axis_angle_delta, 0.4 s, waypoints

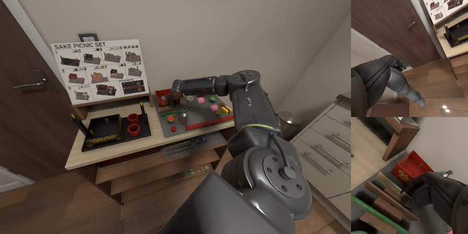R 591 -453 859, 0 0 -100, 91 -41 0, 16, tips 13 25 105, 20 53 105, 5 54 106, -9 33 56, -18 33 50. L 429 341 1163, 0 0 -100, -100 0 0, 81, tips 13 10 103, 18 -89 104, 3 -90 105, -11 -90 102, -24 -88 86. Base. Head -42 43. Camera 114 -56 1331, 54 -50 -68, -67 -74 0

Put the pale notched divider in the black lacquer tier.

right position: 0.0 0.0 -0.2; rotation: -0.30 -0.95 0.12 0.1; gripper: 0.7; thumb: 0.0 0.6 0.0; index: 0.0 -0.4 0.0; middle: 0.0 -0.5 0.0; ring: 0.0 0.0 0.0; little: 0.0 0.0 0.0
left position: 0.0 0.0 0.0
base: 0.0 0.0 0.0
head: 0.1 0.0
